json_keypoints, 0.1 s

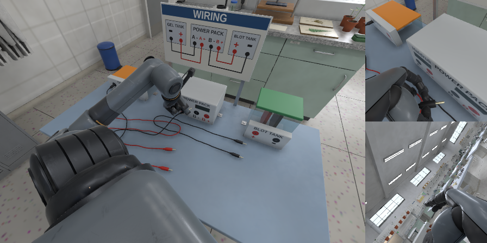R 510 -44 569, 71 69 12, 68 -72 12, 96, tips 17 -13 122, 29 106 123, 6 107 125, -18 107 121. L 412 402 97, 36 -41 -84, 0 -90 44, 2, tips 17 -32 107, 25 -55 109, 6 -45 63, -14 -43 56. Base. Head 49 49. Camera 102 59 568, 43 50 -75, 75 -66 0
{"right": {"points": [424.3, -126.6, 554.1, 470.6, -1.8, 561.7, 549.3, -85.8, 576.2], "thumb": [16.8, -12.7, 121.9], "index": [29.1, 106.0, 123.5], "middle": [5.6, 107.0, 124.6], "ring": [-18.0, 106.8, 121.1]}, "left": {"points": [369.7, 450.6, 197.7, 412.3, 391.9, 101.5, 412.3, 411.3, 92.1], "thumb": [17.5, -32.1, 107.2], "index": [24.7, -55.3, 108.5], "middle": [5.6, -45.2, 63.4], "ring": [-13.6, -42.7, 56.2]}, "base": [0.0, 0.0, 0.000], "head": [0.853, 0.849]}

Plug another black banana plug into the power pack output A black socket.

{"right": {"points": [424.2, -126.5, 553.7, 470.5, -1.8, 561.3, 549.2, -85.8, 575.7]}, "left": {"points": [352.6, 460.9, 196.6, 404.9, 414.7, 98.5, 402.2, 432.8, 90.5], "thumb": [18.9, -36.4, 105.8], "index": [24.7, -51.8, 106.4], "middle": [5.6, -45.2, 63.3], "ring": [-13.3, -41.9, 56.9]}, "head": [0.850, 0.849]}
